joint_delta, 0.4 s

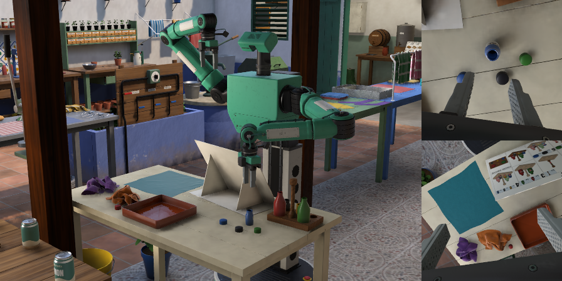R joints 154 39 -98 114 -29 100 -86, 305 -135 621, -4 0 -100, 30 96 -1, 110. L joints 81 59 -89 111 84 -86 32, 532 304 186, -2 0 -100, 35 94 0, 43. Torso joints 702. Base. Camera 2199 1654 887, -71 -67 -24, -68 73 -1

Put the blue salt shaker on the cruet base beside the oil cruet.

L430484469468432577499500
